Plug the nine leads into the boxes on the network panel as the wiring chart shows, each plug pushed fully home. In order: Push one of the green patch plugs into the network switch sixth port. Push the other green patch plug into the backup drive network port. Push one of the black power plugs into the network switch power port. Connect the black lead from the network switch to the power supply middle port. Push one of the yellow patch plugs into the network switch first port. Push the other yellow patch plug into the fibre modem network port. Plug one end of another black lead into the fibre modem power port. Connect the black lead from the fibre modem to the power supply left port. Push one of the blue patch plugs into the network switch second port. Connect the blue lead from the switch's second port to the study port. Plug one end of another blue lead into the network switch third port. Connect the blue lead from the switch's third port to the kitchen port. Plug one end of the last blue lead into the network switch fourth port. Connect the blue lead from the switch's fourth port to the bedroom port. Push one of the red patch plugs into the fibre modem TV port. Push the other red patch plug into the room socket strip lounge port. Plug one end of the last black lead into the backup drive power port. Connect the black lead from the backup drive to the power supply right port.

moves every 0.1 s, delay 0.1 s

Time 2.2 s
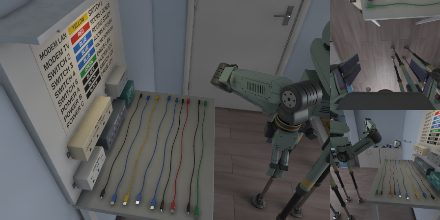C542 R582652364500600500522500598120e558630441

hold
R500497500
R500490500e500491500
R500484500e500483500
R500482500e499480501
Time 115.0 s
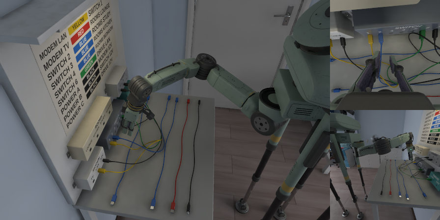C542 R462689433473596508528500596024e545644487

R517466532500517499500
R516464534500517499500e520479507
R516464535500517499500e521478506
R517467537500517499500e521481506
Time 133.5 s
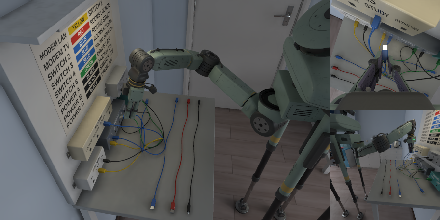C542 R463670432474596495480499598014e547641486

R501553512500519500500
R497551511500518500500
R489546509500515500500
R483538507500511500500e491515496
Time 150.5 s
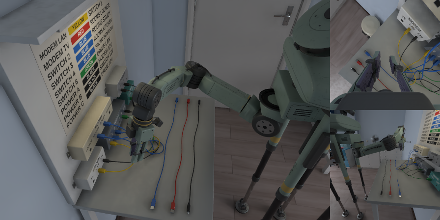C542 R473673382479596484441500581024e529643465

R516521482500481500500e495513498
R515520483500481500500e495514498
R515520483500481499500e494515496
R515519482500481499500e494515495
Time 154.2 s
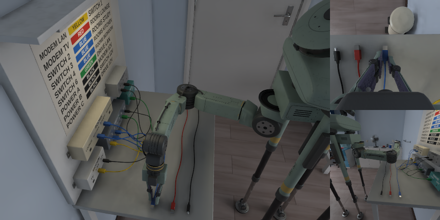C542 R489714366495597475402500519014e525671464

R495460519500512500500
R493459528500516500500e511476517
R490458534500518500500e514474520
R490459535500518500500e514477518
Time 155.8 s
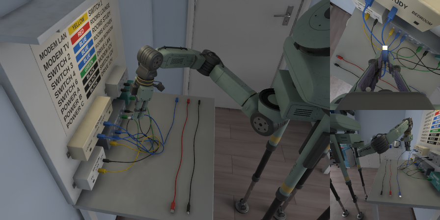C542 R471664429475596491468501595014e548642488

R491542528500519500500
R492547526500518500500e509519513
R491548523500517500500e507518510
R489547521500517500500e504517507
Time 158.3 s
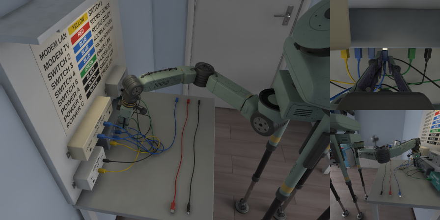C542 R451702449474597505517500599014e545659490

R491500501
R490500501
R493500501e498497498
hold
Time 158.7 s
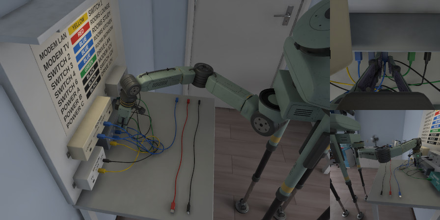C542 R450702449475597504517500599014e543659488

hold
R496500501
R499500500500500503510
R500500500500500502500
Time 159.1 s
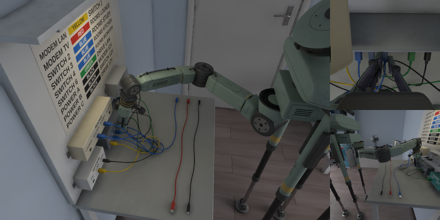C542 R450702449475597504517500599014e544658488

hold
hold
R500500500
R503496500
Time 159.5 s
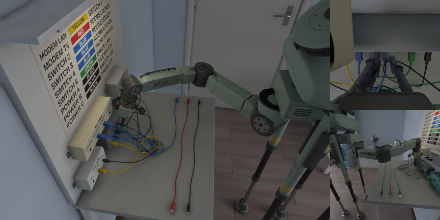C542 R449702449474596504517500599024e544658489

R506492499
R513486498500501500500
R520481497500502500500
R527477497500505500500e514485509
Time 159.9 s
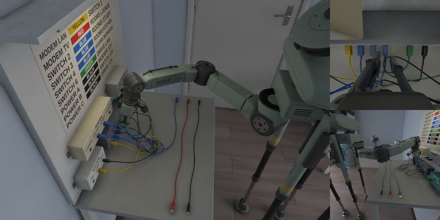C542 R454698449473596505518500598024e546657490

R531473497500509500500e516481509
R529466502500513499500e515478506
R523460508500516499500e512475502
R516455513500518499500e509473498
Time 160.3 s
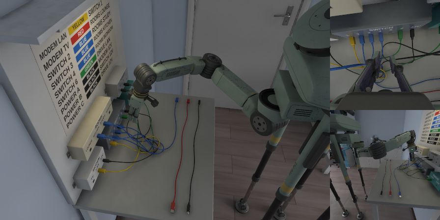C542 R466685449474596509532500595024e552649494

R514452516499519499500e508472496
R516456521499519499500e512474498
R518465526500518499500
R523477532500519500500
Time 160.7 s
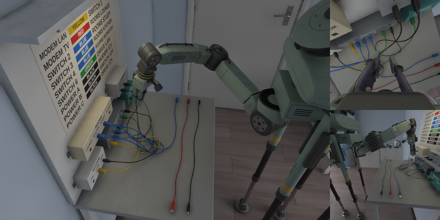C542 R473666456478596515557501582024e557638493

R527489538500519500500
R529502541500518499500e531499516
R530510541500519499500e533502517
R529517540500519499500e532507517
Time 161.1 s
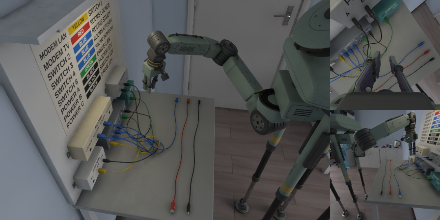C542 R484663473483596520577501563024e568635499

R528522539500519499500e530511516
R527526538500518499500e529512514
R527527537501518500500e531509512
R526526536500518500500e533498507
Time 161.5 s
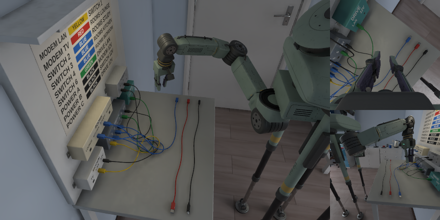C542 R497672490489597524592500539024e582639506

R527527538500519499500e533497505
R527526538500519499500e530505506
R526527537500518500500e527512507
R524528534500518500500e523512506
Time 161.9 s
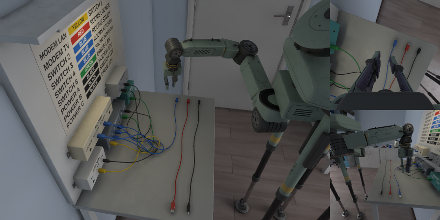C542 R508684506497597526599500512024e596640509

R522529531500517500500e519513505
R516528523500513500500e513513504
R510525513500509500500e508512503
R504516505500505500500e501506501
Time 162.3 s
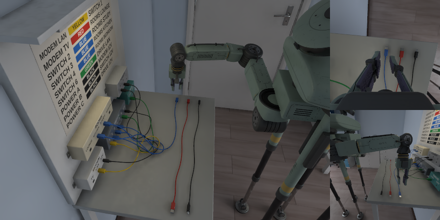C542 R517696517502597525600500490024e604646511

R501508502e501504501
R500502500
hold
hold
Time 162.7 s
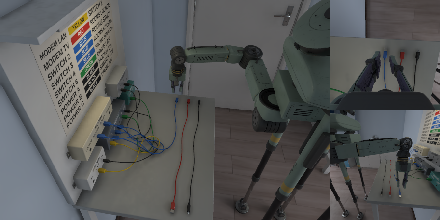C542 R517700518503597525599500487024e605648511

hold
R500504499500501500500
R499510498500502500500
R499519497500503500500
R499525496501503500500
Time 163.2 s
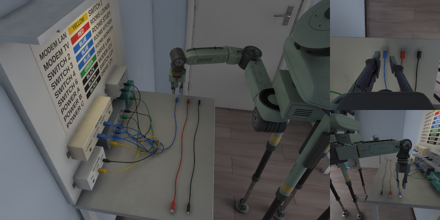C542 R517703518504597525599500485024e605649512

R499528496500503500500e498511502
R499526497500502500500e496508501
R499521498500501500500
R499516499
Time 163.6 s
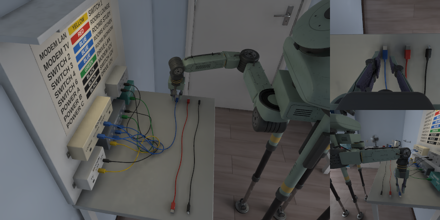C542 R517714516505597526598500481024e604654512

R500510500
R500505500
R500502500
hold
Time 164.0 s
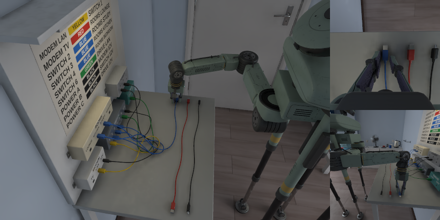C542 R517718516505597526598500481024e603656513

R500501500500500500476
hold
hold
hold
hold
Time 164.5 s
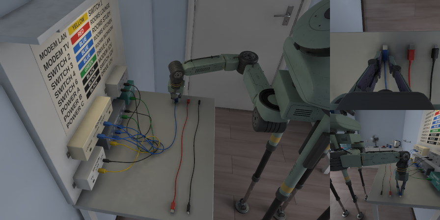C542 R517718516504597525598500481015e603657513

hold
hold
hold
R500495500
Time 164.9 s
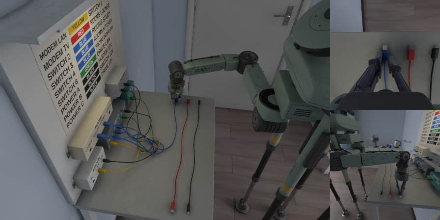C542 R517718516504597525598500481014e603657513

R500487499
R500474499500497500500
R499463498500493500500e502482497
R495458491500489500500e499478496
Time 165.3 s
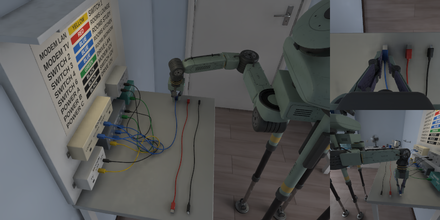C542 R517712516504597526599500483014e604654513

R490460483500486499500e493478495
R484464474500483499500
R479468467500482500500
R477470464500481500500
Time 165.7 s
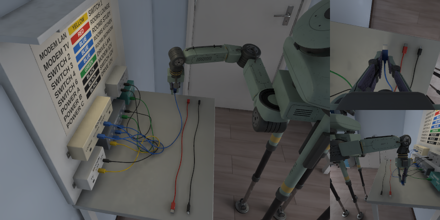C542 R513695509499597526600500503014e601645511

R477471464500481500500
R477471464500481500500e477485492
R477470464500481500500e476484490
R477470464500480500500e475487490
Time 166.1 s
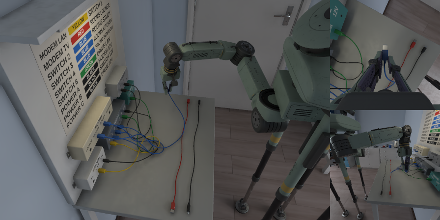C542 R503682493492596525595500531014e591640508

R477471463500480500500e474488489
R477472464500481501500e474488488
R476473463500481501500e473489486
R475478462500481500500e471492485
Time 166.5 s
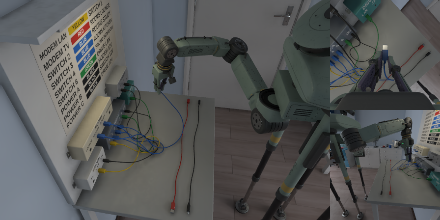C542 R492669477485596522582500558014e580634503

R474484460500481500500e469494484
R473491459500481501500e470497484
R472495457500480501500e468500482
R472497456500480501500e468501480
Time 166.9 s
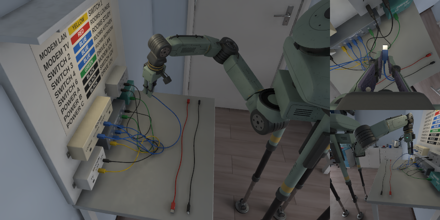C542 R481662460479596517562500579014e566631496

R472498457500481501500e470501480
R471499459500481501500e470503479
R470503463500482501500e471506479
R471511475500485501500e477510484
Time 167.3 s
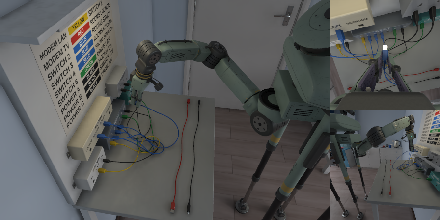C542 R469660442475596510536500593014e552632487

R472517488499488501500e482512489
R476516498499492500500
R481510502500496500500
R489505502
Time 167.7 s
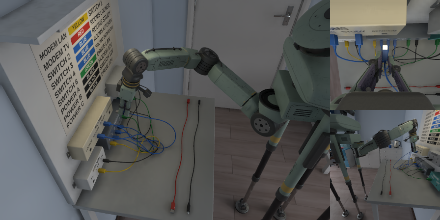C542 R457666435474596505518500598014e543636480

R495502501500500501500
R499500501
hold
hold
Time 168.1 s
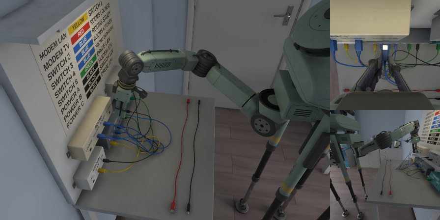C542 R454667435473596505517500599014e542637479

hold
hold
R498500500
R497500501
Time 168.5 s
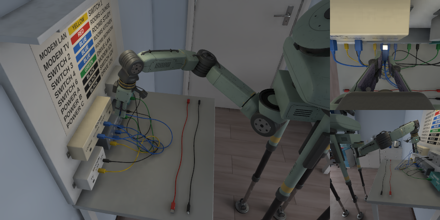C542 R454667435473596505517500598014e542637480

R495500501
R494500501
R494500501
R495500501
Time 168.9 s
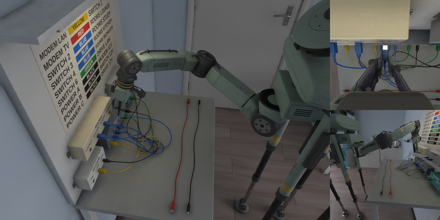C542 R452667436473596505517500598014e541637478

R495500501
R494500501
R493500501
R493500502
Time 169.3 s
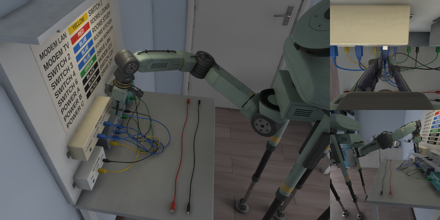C542 R450667436474596504517500599014e539638477

R493500502
R492501502
R491501502
R491501502
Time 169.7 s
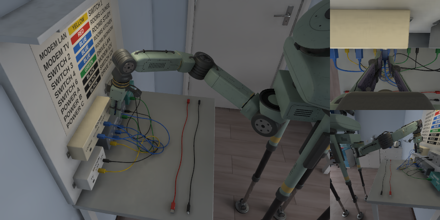C542 R448667436475597504517500599014e538638475

hold
hold
R497500501
R499500500500500502510
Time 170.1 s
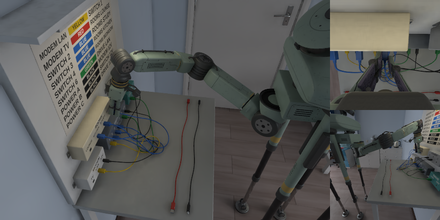C542 R448667436475597504517500599014e537638474

R500500500500500502500
hold
hold
R500499500
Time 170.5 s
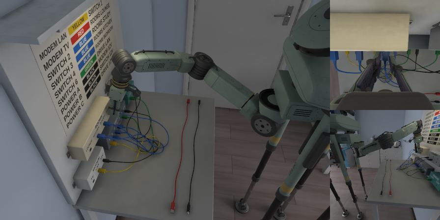C542 R447667436473596504517500599024e538638476

R502497500
R506493499e505493502
R513486498500499500500
R519481497500498500500
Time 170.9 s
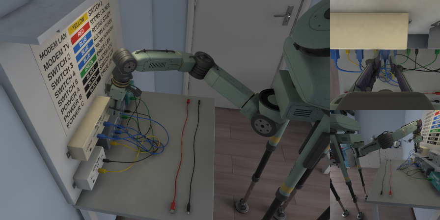C542 R449666436473596504517500599024e539637476

R528482493500494500500
R533485489500490500500e516493514
R533492482500487499500e513496512
R530499474500484499500e507501508
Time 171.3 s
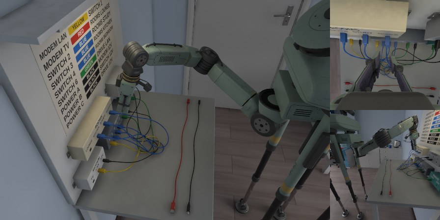C542 R460658433472596502509500600024e545633481

R527506468500482499500e501506505
R524509466500481499500e497508502
R522511465500481499500e494509499
R521514464500481499500e493510498
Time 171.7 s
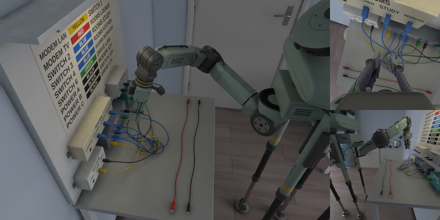C542 R472660421473596496483499599024e547635483

R521516465499482499500e493511498
R521517467499482499500e492511497
R520518468500482499500
R520519467500481499500
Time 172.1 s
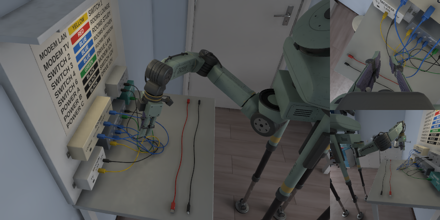C542 R481666406476596489457500590024e544639482

R520520468500481500500
R520520468499481500500
R520520468499482499500e488512490
R520520467500482499500e487509487
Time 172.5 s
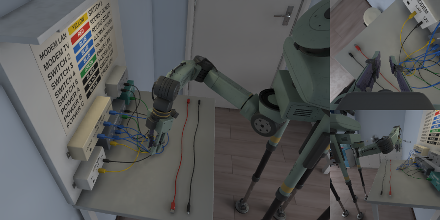C542 R489675392480596483434500575024e538645479

R520520467500482500500e486510485
R519519468500482500500e486512485
R519519469500482500500e486511483
R519519469500482499500
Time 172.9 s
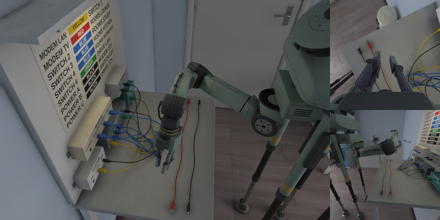C542 R498683377486597478416500554024e532650473

R519521469499482499500
R516523473499483500500
R512524481500486500500
R506522490500491500500
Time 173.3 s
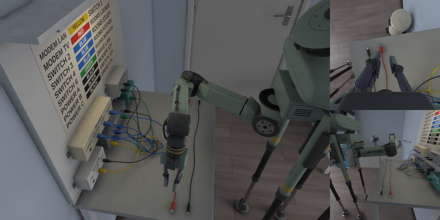C542 R506693364492597475404500529024e526656465

R503515496500495500500
R501508499500498500500e500502501
hold
hold
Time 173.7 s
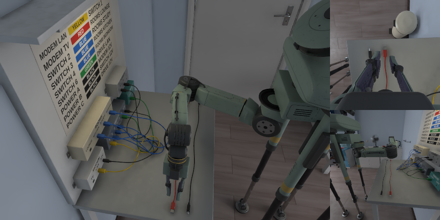C542 R507700361495597475402500521024e525660464

hold
R500504500500499500500
R500510501
R500519502500498500500
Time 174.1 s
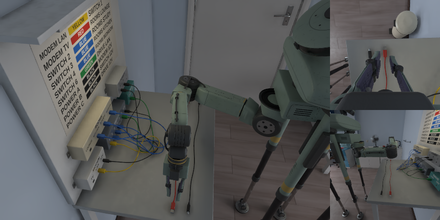C542 R508701361495597475402500520024e525660464

R500526502500498500500
R501528502500498500500
R501526501e501513504
R500520501500499500500e501509503
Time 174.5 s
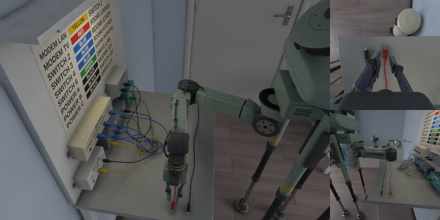C542 R508712362496597475402500517024e525666465

R500516500e501505503
R500511500e500503502
R500505500e500501501
Re500501501
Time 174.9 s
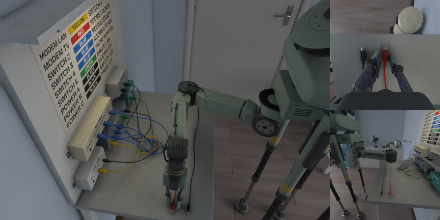C542 R508718362496597475401500517024e526669466

R500501500500500500476
hold
hold
hold
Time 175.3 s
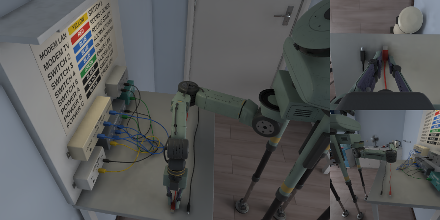C542 R508718362496597475401500517015e526669466

hold
hold
hold
hold
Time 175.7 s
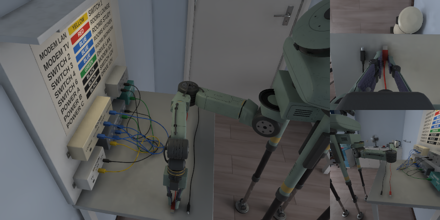C542 R508718362496597475401500517014e526669466

R500496500
R500490500500501500500
R498482500500504500500
R495477501500508500500
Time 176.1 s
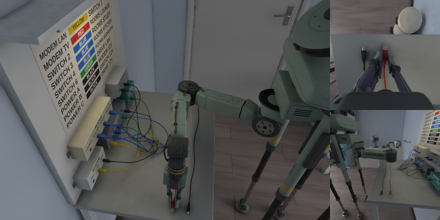C542 R508715362496597475402500518014e526668466

R490480502500513500500
R484485503500516500500
R479492504500518500500
R476495505499519501500e501489500
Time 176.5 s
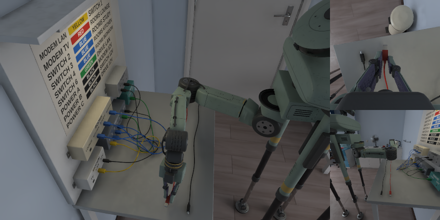C542 R502707363491597476407500537014e526663466

R475496505499518501500e500491498
R475496506500518500500e499494497
R475497505500519500500e498495495
R475497505500519501500e498493494
